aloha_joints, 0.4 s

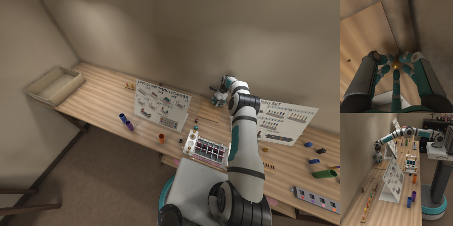R joints -6 75 46 0 59 80, 775 77 833, 0 -1 -100, 28 -96 0, 32, tips 0 -24 146, 23 -7 146, 14 20 147, -14 20 147, -23 -7 146. Torso joints 742. Base. Camera 10 213 1676, 51 20 -83, 36 -93 0
[-0.107, 1.312, 0.802, -0.005, 1.028, 1.402, 0.20, 0.000, -0.024, 0.146, 0.023, -0.007, 0.146, 0.014, 0.020, 0.147, -0.014, 0.020, 0.147, -0.023, -0.007, 0.146, 0.742, 0.000, 0.000, 0.000]

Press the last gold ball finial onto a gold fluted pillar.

[-0.107, 1.321, 0.796, -0.005, 1.023, 1.402, 0.21, 0.000, -0.025, 0.147, 0.023, -0.008, 0.147, 0.014, 0.020, 0.147, -0.014, 0.020, 0.147, -0.023, -0.007, 0.146, 0.742, 0.000, 0.000, 0.000]
